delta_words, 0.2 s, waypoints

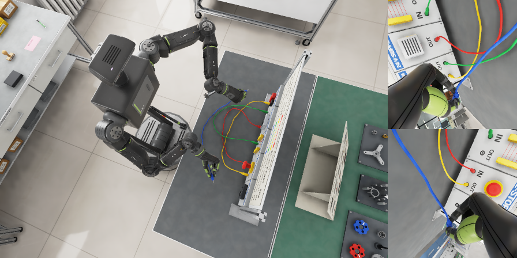R 7 1172 127, 4 46 -89, 94 29 19, 0, tips 12 37 124, 15 60 127, 7 44 66, -10 42 58, -21 41 53. L 192 1170 582, 65 53 54, -52 -20 83, 1, tips 13 -35 124, 16 -58 126, 6 -44 65, -10 -42 59, -21 -41 53. Base. Camera 1290, -7 95 30, 100 7 0

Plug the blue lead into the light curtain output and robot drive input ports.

R away 2 tipaway 0t501509497i501491498m500500500r500500500l500500500 L away 2 tipaway 0 close 1t502493498i501507498m500500500r500500500l500500500 B511479500
